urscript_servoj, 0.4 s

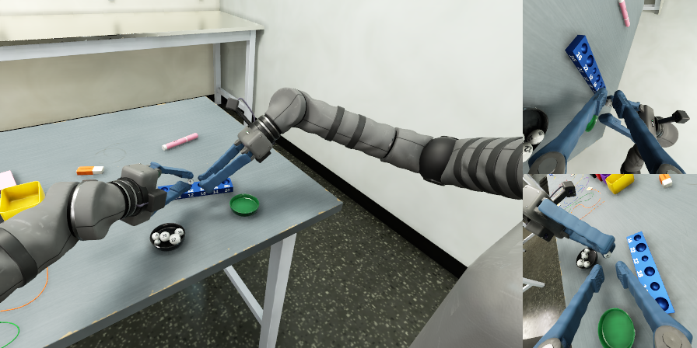R joints 52 30 -53 86 -107 73 -48, 596 -2 71, 8 80 -59, 91 -30 -27, 22. L joints 60 48 -79 104 -110 20 75, 613 47 81, 50 -77 -40, 17 -36 92, 11. Camera 94 215 487, 66 -48 -58, -55 -83 6
servoj([0.9118, 0.5212, -0.9197, 1.5052, -1.8624, 1.2769, -0.8421]) # right
rq_move(210) # right
servoj([1.0498, 0.8355, -1.3753, 1.8064, -1.9157, 0.3444, 1.3038]) # left
rq_move(232) # left

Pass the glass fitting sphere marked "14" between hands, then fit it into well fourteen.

servoj([0.9335, 0.4743, -0.9354, 1.4677, -1.8783, 1.2682, -0.8267]) # right
servoj([1.0498, 0.8353, -1.3751, 1.8068, -1.9167, 0.3452, 1.3045]) # left
rq_move(234) # left
